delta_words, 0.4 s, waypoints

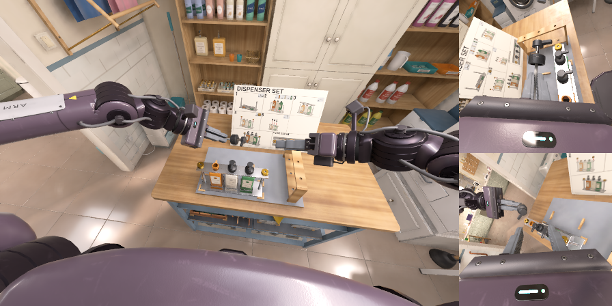R 152 319 274, -74 49 46, 66 63 40, 47. L -23 359 341, 80 59 14, -19 46 -87, 5. Base. Camera 1512, 0 79 61, 100 0 0

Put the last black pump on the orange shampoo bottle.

R left 96 up 22 away 3 tipnear 8 ccw 1 tipleft 13 L left 30 up 41 near 32 tipnear 1 cw 1 tipright 3 close 5 B500500500
